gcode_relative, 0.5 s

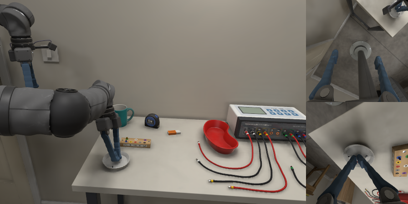R 573 -274 845, -5 -35 -94, 87 45 -22, 1. L 416 11 1074, 0 0 -100, -35 -94 0, 124. Camera 202 -815 1347, 67 64 -39, 70 -72 2

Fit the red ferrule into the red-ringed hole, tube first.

T1 G91 G1 X-1.2 Y0.9 Z0.0 A5.9 B-10.1 C-35.9 S0.0
